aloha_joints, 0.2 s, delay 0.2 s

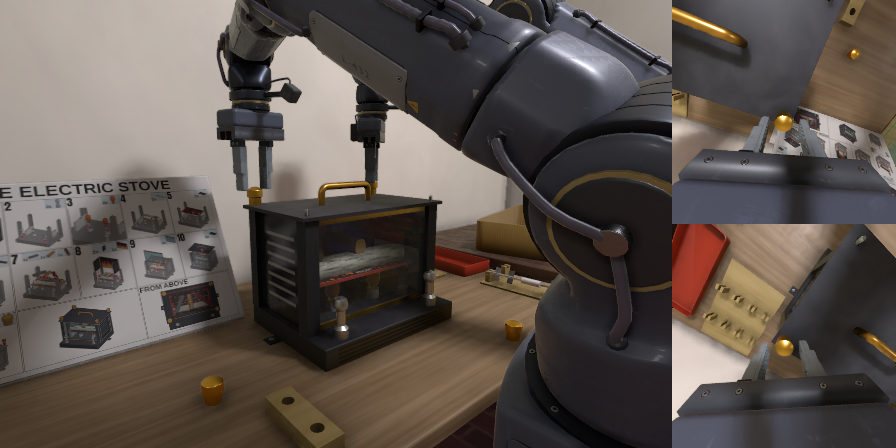R joints -30 59 -44 45 16 86 143, 623 -111 259, 0 0 -100, -63 78 0, 42. L joints 1 53 28 47 -41 91 -146, 626 172 260, 0 0 -100, -25 97 0, 42. Torso joints 489. Base. Camera -1 492 311, 77 -62 -18, -63 -78 -1
[0.021, 0.921, 0.488, 0.820, -0.716, 1.586, -2.544, 0.38, -0.532, 1.026, -0.764, 0.792, 0.281, 1.503, 2.501, 0.38, 0.489, 0.000, 0.000, 0.000]

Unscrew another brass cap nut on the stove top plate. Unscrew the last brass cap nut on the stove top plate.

[0.035, 0.925, 0.485, 0.858, -0.717, 1.547, -2.533, 0.38, -0.535, 1.033, -0.761, 0.827, 0.283, 1.464, 2.498, 0.38, 0.489, 0.000, 0.000, 0.000]
